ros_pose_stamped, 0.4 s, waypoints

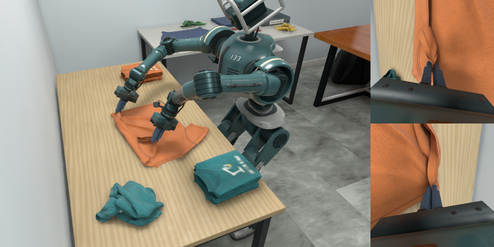R 585 -269 813, 56 7 -82, 82 11 57, 3. L 483 48 823, 52 7 -85, -84 -11 -52, 6. Base. Camera 723 1042 1619, -30 -76 -57, -93 36 0
right_pose: {position: {x: 0.5846, y: -0.2694, z: 0.8131}, orientation: {x: 0.629, y: 0.719, z: 0.221, w: 0.197}}
right_gripper: {position: 0.0026}
left_pose: {position: {x: 0.4827, y: 0.0481, z: 0.8231}, orientation: {x: -0.724, y: 0.634, z: -0.179, w: 0.204}}
left_gripper: {position: 0.0063}
base: {forward: 0.0000, left: 0.0000, turn_left: 0.000}

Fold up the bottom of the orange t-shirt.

right_pose: {position: {x: 0.5792, y: -0.2705, z: 0.8117}, orientation: {x: 0.626, y: 0.716, z: 0.231, w: 0.207}}
right_gripper: {position: 0.0003}
left_pose: {position: {x: 0.4778, y: 0.0477, z: 0.8203}, orientation: {x: -0.722, y: 0.633, z: -0.183, w: 0.212}}
left_gripper: {position: 0.0071}
